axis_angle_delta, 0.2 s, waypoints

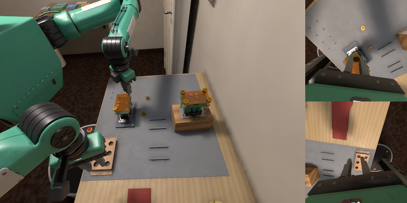R 488 -201 174, 1 1 -100, -83 -55 -1, 28. L 449 142 136, 0 0 -100, 86 -50 0, 19. Base. Camera 707 -286 592, -21 63 -75, 97 24 -7

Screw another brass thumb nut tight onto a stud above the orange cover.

right position: 0.0 0.0 0.0
left position: 0.0 0.0 -0.3; rotation: -0.56 0.07 0.83 0.2; gripper: 0.0
base: 0.0 0.0 0.0
